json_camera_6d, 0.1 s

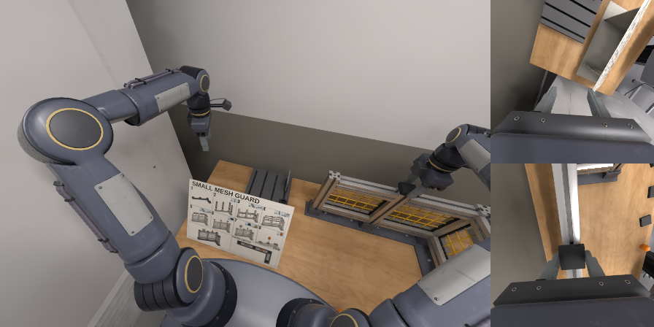R 578 87 618, 0 66 75, -30 71 -63, 47. L -143 -82 656, 0 66 75, 2 75 -66, 60. Base. Camera 839, 0 -66 -75
{"right": {"position": [0.578, 0.087, 0.618], "rotation": [0.953, 0.229, -0.201, -0.304, 0.715, -0.630], "gripper": 0.047}, "left": {"position": [-0.143, -0.082, 0.656], "rotation": [1.000, -0.012, 0.011, 0.016, 0.752, -0.659], "gripper": 0.060}, "base": [0.000, 0.000, 0.000]}

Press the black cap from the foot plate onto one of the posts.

{"right": {"position": [0.578, 0.094, 0.624], "rotation": [0.953, 0.231, -0.199, -0.304, 0.719, -0.624], "gripper": 0.037}, "left": {"position": [-0.143, -0.082, 0.655], "rotation": [1.000, -0.012, 0.011, 0.016, 0.752, -0.659], "gripper": 0.060}, "base": [0.000, 0.000, 0.000]}
